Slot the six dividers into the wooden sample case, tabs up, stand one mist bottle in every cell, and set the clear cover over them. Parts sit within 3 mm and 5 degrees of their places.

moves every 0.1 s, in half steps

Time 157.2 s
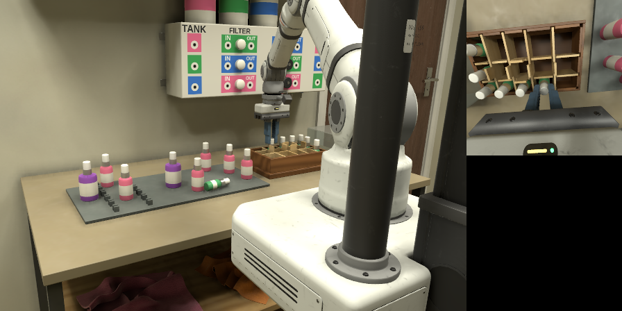C515 R528572570500600500414500449017e541465492

R500500500500500500508
hold
hold
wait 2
R500478500
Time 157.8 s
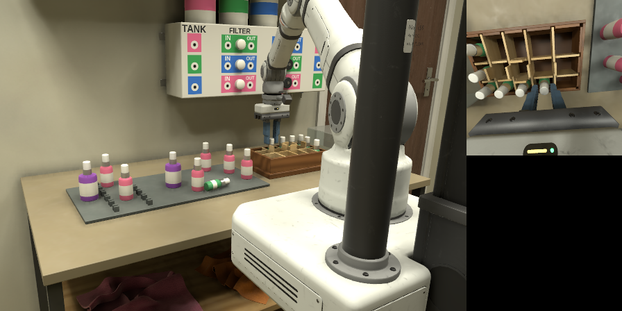C515 R528572570500600500414500449025e541465492

R500458498500500500507
R495438486
R486436469
R472444442
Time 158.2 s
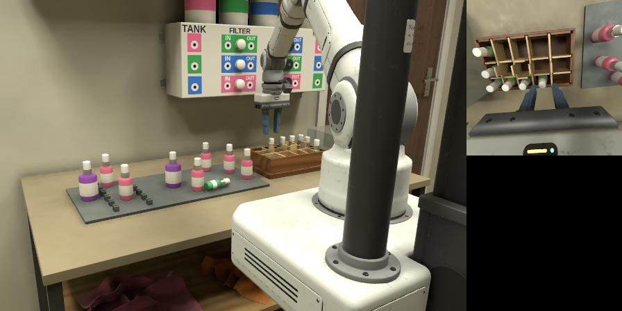C515 R527562568500600500414500449032e541458487

R461460418
R454480405
R451494401
R451504401
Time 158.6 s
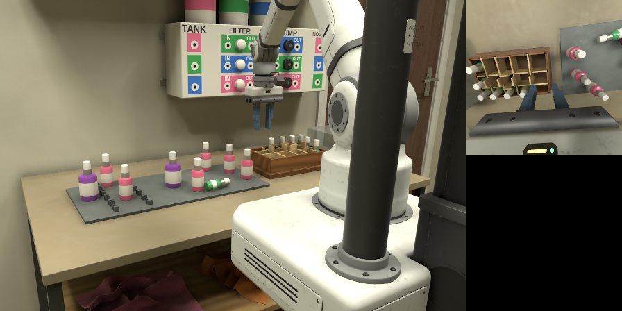C515 R518556550501600500414501449032e538446475

R451510403
R456518409
R461526420498500502500
R472530446
